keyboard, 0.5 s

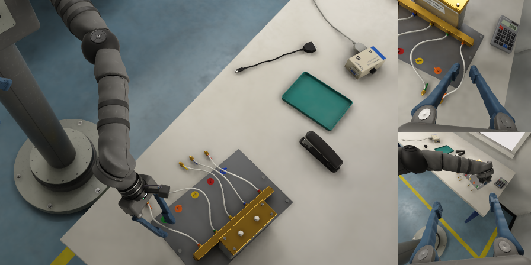R -427 766 477, 79 61 -5, 16 -28 -95, 124. L -60 1057 278, 45 83 -34, -48 -10 -87, 27. Camera 1133, 3 88 47, 100 -3 0

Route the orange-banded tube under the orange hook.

L> d3 w2 e1 x27
